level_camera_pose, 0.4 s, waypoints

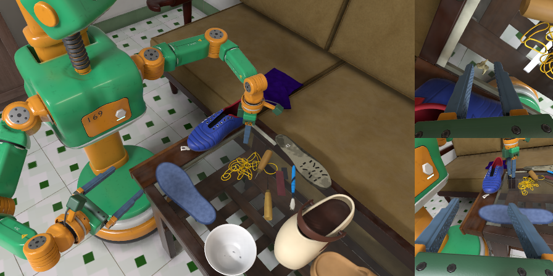R -198 648 399, 48 27 83, 79 28 -55, 80. L 141 811 690, 0 100 0, -23 0 -97, 33. Camera 1273, 0 77 64, 100 -1 0
R450662350548527583579528445080 L535703423500600500477500403033

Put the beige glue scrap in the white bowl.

R451662350 L535703423500600500477500403027
